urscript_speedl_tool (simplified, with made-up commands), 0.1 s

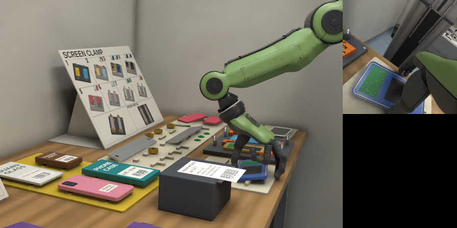R 213 325 971, 3 100 3, 95 -2 -31, 86, tips 15 -5 124, 24 96 125, 6 96 125, -10 40 66. Base. Camera 345, 1 20 98, 100 -4 0

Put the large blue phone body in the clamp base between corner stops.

speedl(in_tool([0.002, -0.033, -0.015, 0.00, 0.00, 0.00]), a=5)
rq_move(35)
set_thumb([0.000, 0.000, 0.000])
set_index([0.000, 0.000, 0.000])
set_middle([0.000, 0.000, 0.000])
set_ring([0.000, 0.000, 0.000])
set_base([0.000, 0.000, 0.00])
